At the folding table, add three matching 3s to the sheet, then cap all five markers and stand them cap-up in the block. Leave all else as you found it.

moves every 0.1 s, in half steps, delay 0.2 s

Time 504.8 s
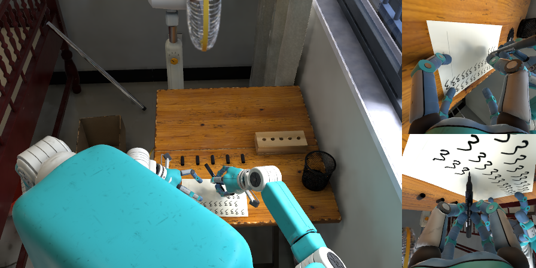C546 R509761448444569546417449477011t500488622i512500621m500512621r488500622e564724355 L489767440570571498553450569080t500547623i547500623m500453623r453500623e380739434

R489490495i470497477m502470477r529497478
Ri470497477m502470477r529497478
Ri470497477m502470477r529497478
Ri470497477m502470477r529497478 Li503500500
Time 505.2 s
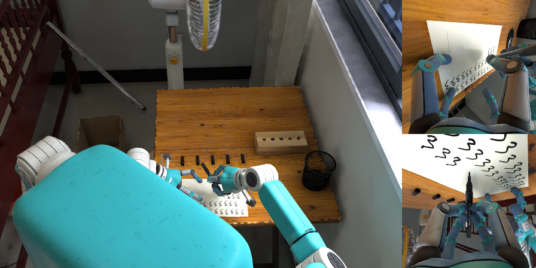C546 R506758447445569546417449477011t500488622i512500621m500512621r488500622e564724355 L489767440570571498553450569080t500547623i547500623m500453623r453500623e380739434

R499484502i470497477m502470477r529497478 L498494499e502504494
R499456502i470497477m502470477r529497478 L498472499e505500504
R501442498494506505500i470497477m502470477r529497478 L497456508494500505500t500492500i491500500m500508500r509500500e511490525
R504452498483516513500i470497477m502470477r529497478 L495458524483502513500t500488500i488500500m500510499r512500500e521478552
R508468499474524523500i470497477m502470477r529497478 L496472539472506522500t500488500i488500500m500511499r512500500e532468572
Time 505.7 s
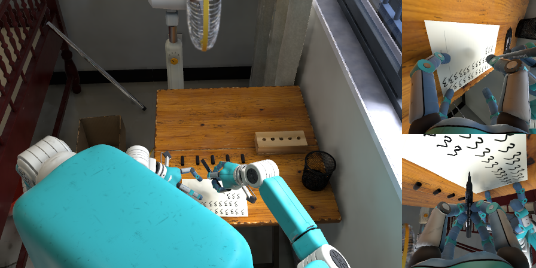C546 R506753447444569546417448478011t500488622i512500621m500512621r488500622e565722356 L489764440570572497553451569085t500546623i549500623m500447624r453500623e381739434

R510478500466532530500i470497477m502470477r529497478 L494484555463508530500t500488500i488500500m500512500r512500500e542460578
R513484499462536532500i470497477m502470477r529497478 L492486569463506537500t500488500i488500500m500512500r512500500e554454579
R513486499460538531500i470497477m502470477r529497478 L490486579470506545500t500489500i488500500m500512500r512500500e567448581
R513488499460538531500i470497477m502470477r529497478 L488486581489506549500t500495500i492500500m500512500r505500500e572444574
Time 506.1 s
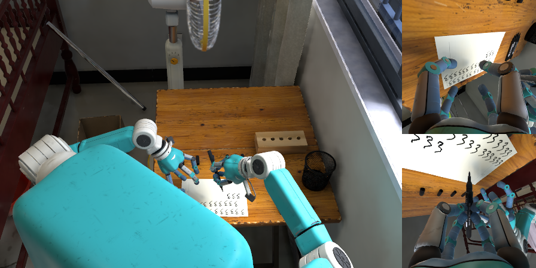C546 R508746447441569543427433508011t500488622i512500621m500512621r488500622e566720357 L487759450554581478563479575055t500531623i534500623m500462623r468500623e387733448

R511488498460536531500i470497477m502470477r529497478 L492486576512506548500t500497500i494500500m500511500r505500500
R512488497459536529500i470497477m502470477r529497478 L491488567529506546500i496500500m500505500
R512488497459536529500i470497477m502470477r529497478 L492490559538506540500i498500499r501500499
R513488499457536528500i470497477m502470477r529497478 L493490547538504533500t500495498i493500497m500506497r507500497
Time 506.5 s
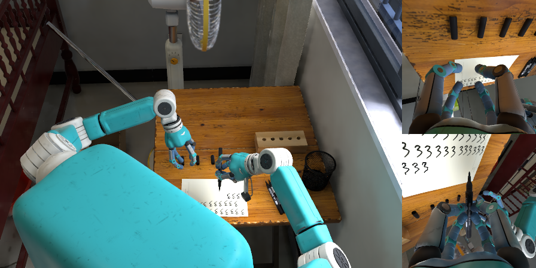C546 R511744446437567539451427548011t500488622i512500621m500512621r488500622e565721357 L484757467522594474568504573034t500523623i524500623m500476623r476500623e402721464

R513490499456536527500i470497477m502470477r529497478 L494492535531504525500t500499500i499500500m500502500r501500500
R511490498456536527500i470497477m502470477r529497478 L496494522521504515500t500501500e519478514
R511490498456536527500i470497477m502470477r529497478 L499496509t500502501e507486507
R511492498456536527500i470497477m502471477r529497478 L499498502502500501500
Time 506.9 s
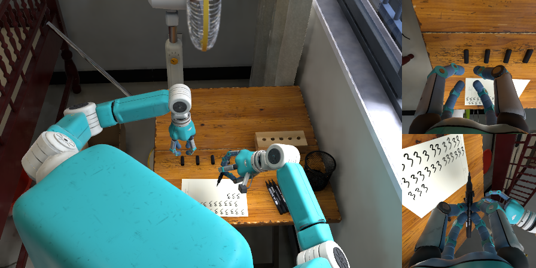C546 R514742446433566535483442579011t500488622i512500621m500512621r488500622e564720358 L482756478499600498570502571028t500520623i520500622m500479622r480500622e411712470

R511492498455536524500i470497477m502471477r529497478
R512494497454534523500i470497477m502471477r529497478
R514494498455534524500i470497477m502471477r529497478
R513496499454534523500i470497477m502471477r529497478
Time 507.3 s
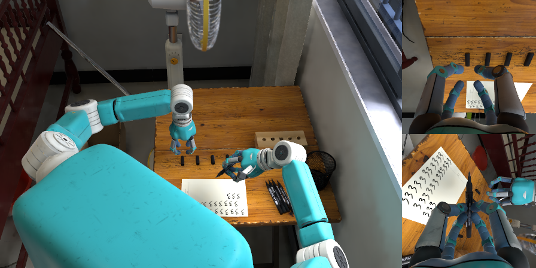C546 R517741446430564531516472595011t500488622i512500621m500512621r488500622e564720359 L482756479497600500570502571030t500522623i521500623m500478623r479500623e412711471

R511498498452534522500i470497476m502471477r529497477
R511498498452534522500i470497476m502471477r529497477
R513496499452534522500i470497476m502471477r529497477
R514498498450532521500i470497476m502471477r529497477
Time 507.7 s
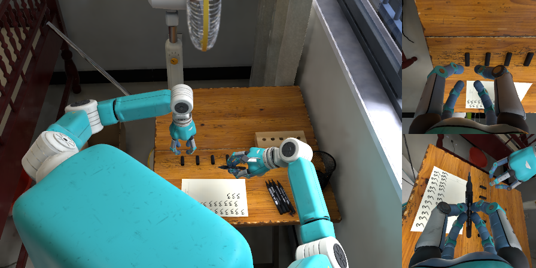C546 R520741446426562526542512590011t500488622i512500621m500512621r488500621e564719360 L482756479497600500570502571030t500522623i521500623m500478623r479500623e412711471

R511498498450532521500i470497476m502471477r529497477
R511500498450532518500i470497476m502471477r529497477
R511500498450532518500i470497476m502471477r529497477
R512502497448532517500i470497476m502471477r529497477
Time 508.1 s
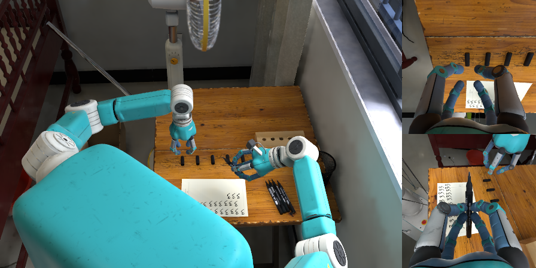C546 R523741446423560522557550565011t500488622i512500621m500512621r488500621e563717362 L482756479497600500570502571030t500522623i521500623m500478623r479500623e412711471

R514502498448532517500i470497476m502471477r529497477
R513502499448530517500i470497476m502471477r529497477
R511502498448530517500i470497476m502471477r529497477
R510502497455528514500i470497476m502471477r529497477
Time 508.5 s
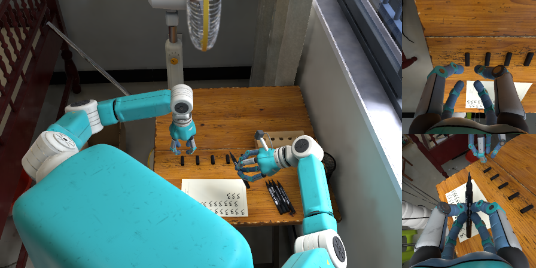C546 R526742445420557518560576525011t500488622i512500621m500512621r488500621e563716363 L482756479497600500570502571030t500522623i521500623m500478623r479500623e412711471

R508500499462522512500i470497476m502471477r529497477
R506500499474514508500i470497476m502471477r529497477
Ri470497476m502471477r529497477
R500498497498502499500i470497476m502471477r529497477
